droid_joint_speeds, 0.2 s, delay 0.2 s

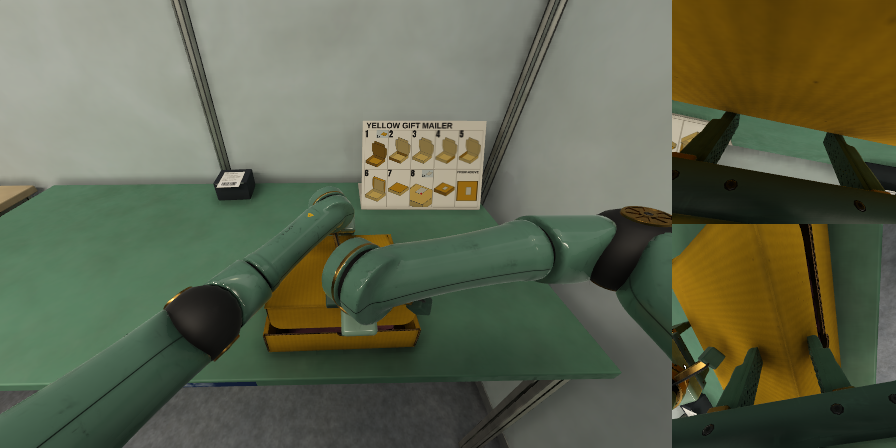R joints 95 20 -95 119 90 -111 45, 462 -29 125, 48 1 -88, -88 -3 -48, 48. L joints 71 -10 -44 41 31 -78 -116, 729 14 71, 62 2 -79, -3 100 0, 88. Torso joints 280. Base. Head 0 38. Camera 176 0 528, 79 0 -61, 0 -100 0

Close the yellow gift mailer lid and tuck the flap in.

[0.00, 0.00, -0.01, 0.01, -0.03, -0.01, 0.02, 0.57, 0.00, 0.00, 0.00, 0.00, 0.00, 0.00, 0.00, 0.20, 0.000, 0.000, 0.000, 0.00, 0.00, 0.00]
